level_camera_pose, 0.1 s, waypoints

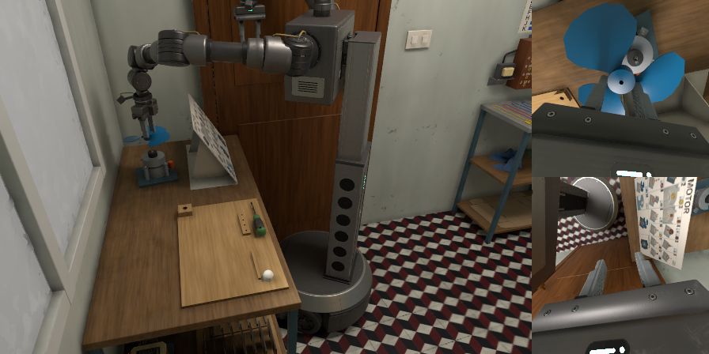R -64 309 1531, 0 100 0, -97 0 -26, 48. L -467 619 1378, 0 100 -1, 26 0 97, 41. Base. Camera 842, -1 52 86, 100 2 0
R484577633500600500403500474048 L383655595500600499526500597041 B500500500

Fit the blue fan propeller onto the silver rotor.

L381660603500600500525500597030
